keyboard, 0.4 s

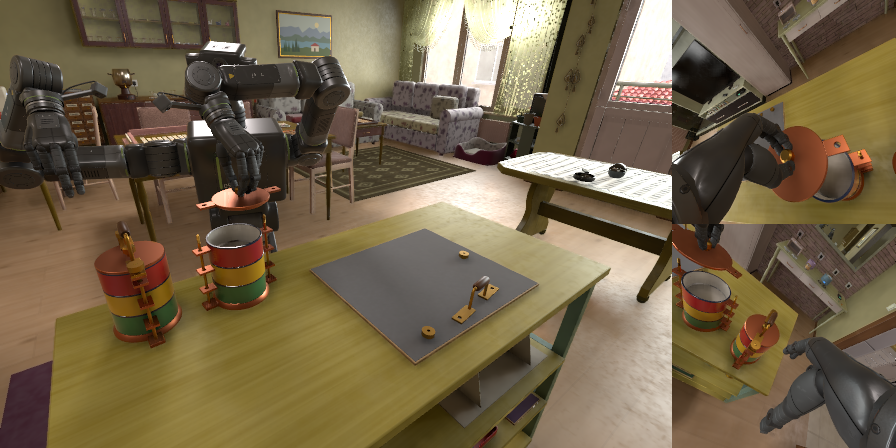R -539 233 678, 0 100 0, 55 0 -83, 96, tips 15 -12 123, 24 105 124, 6 106 125, -10 40 66, -22 39 60. L -200 244 682, 0 100 0, -80 0 60, 13, tips 15 -33 124, 23 -61 125, 6 -61 124, -10 -42 56, -22 -41 51. Base. Camera 508, 1 43 90, 100 -1 0

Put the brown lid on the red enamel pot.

R> d1 L> a18 f42 s8 q2 x13
